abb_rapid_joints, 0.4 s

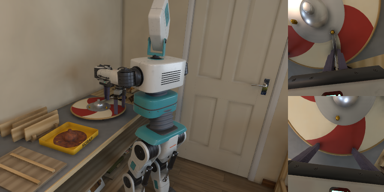R joints 76 4 -92 97 76 -89 62, 354 56 39, 0 0 -100, 51 -86 0, 128. L joints 83 -1 -94 42 -93 82 147, 586 24 44, 1 0 -100, 97 23 1, 12. Torso joints 378. Base. Camera -810 904 684, 68 -64 -35, -67 -74 5
T_ROB_R: MoveAbsJ [76.1,4.1,-91.9,96.5,76.1,-88.8,62.2], vmax, fine, tool0;
T_ROB_R: g_MoveTo 127.8;
T_ROB_L: MoveAbsJ [82.8,-1.2,-94.0,42.2,-92.5,81.8,147.4], vmax, fine, tool0;
T_ROB_L: g_MoveTo 12.3;
Set_torso [378.4];
Set_base [0.0,0.0,0.0];

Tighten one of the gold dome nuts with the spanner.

T_ROB_R: MoveAbsJ [74.6,3.9,-93.6,95.2,74.4,-87.1,61.7], vmax, fine, tool0;
T_ROB_R: g_MoveTo 128.0;
T_ROB_L: MoveAbsJ [83.0,2.9,-94.4,52.2,-92.5,82.1,133.8], vmax, fine, tool0;
T_ROB_L: g_MoveTo 0.0;
Set_torso [376.9];
